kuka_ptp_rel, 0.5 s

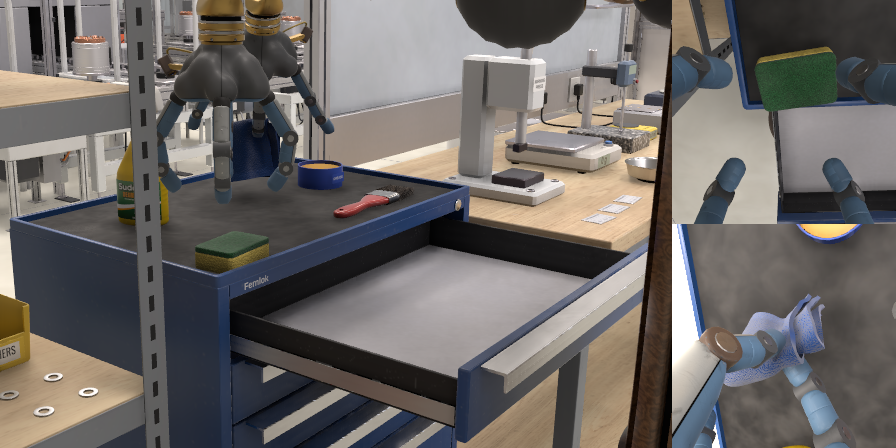R joints 33 100 -98 97 81 -86 -66, 771 -162 1090, 24 -21 -95, -61 72 -31, 4, tips 0 -12 179, 123 0 175, -2 12 179, -116 0 177. L joints -68 92 88 128 87 90 -108, 533 179 1084, 0 1 -100, 67 -74 -1, 115, tips 0 67 179, 67 0 179, 0 -67 179, -67 0 179. Torso joints 372. Camera -304 1051 1356, 57 -77 -27, -80 -60 1

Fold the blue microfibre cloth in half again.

R: PTP_REL {A1 2.66, A2 2.21, A3 -2.35, A4 6.22, A5 -5.88, A6 3.39, A7 -8.66}
R: GRIP(0.0)
L: PTP_REL {A1 0.07, A2 -0.02, A3 0.07, A4 -0.03, A5 0.06, A6 -0.02, A7 -0.04}
L: GRIP(114.6)
